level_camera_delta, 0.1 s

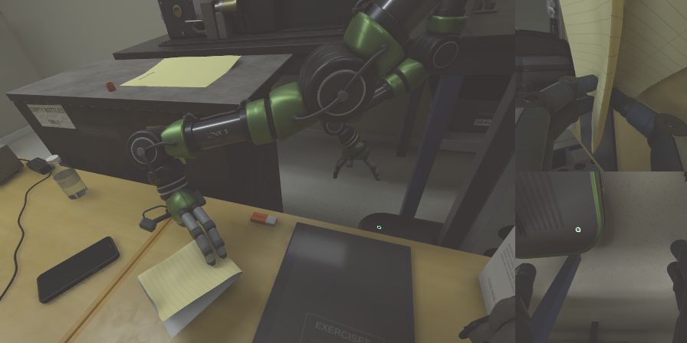R 286 632 745, 13 99 3, -90 10 43, 126, tips 0 -75 146, 12 74 147, -12 74 147. L -129 389 274, 54 40 -74, -28 91 29, 5, tips 0 11 144, 12 -11 146, -12 -10 146. Camera 1219, -8 60 79, 99 13 0

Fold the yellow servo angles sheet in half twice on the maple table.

R500500500 L502485476489497518499t500500500i500500500m500500500
